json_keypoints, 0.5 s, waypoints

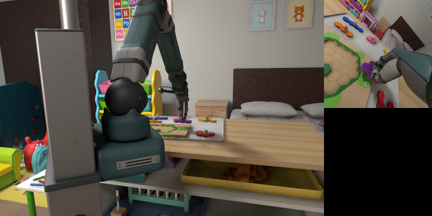R 441 423 82, 1 1 -100, 69 73 1, 9, tips 15 33 124, 24 57 126, 6 58 125. Base. Camera -102 -684 371, 36 91 -19, 93 -37 -3
{"arm": {"points": [439.9, 421.9, 201.8, 430.7, 412.1, 81.6, 450.9, 433.4, 81.9], "thumb": [15.0, 33.0, 124.2], "index": [23.9, 56.7, 125.6], "middle": [6.1, 57.9, 125.2]}, "base": [0.0, 0.0, 0.000]}

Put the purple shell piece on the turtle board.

{"arm": {"points": [322.0, 439.7, 201.5, 317.3, 433.0, 81.4, 328.1, 449.8, 81.7], "thumb": [15.5, 36.5, 123.4], "index": [23.3, 54.2, 124.8], "middle": [6.0, 57.7, 124.5]}}
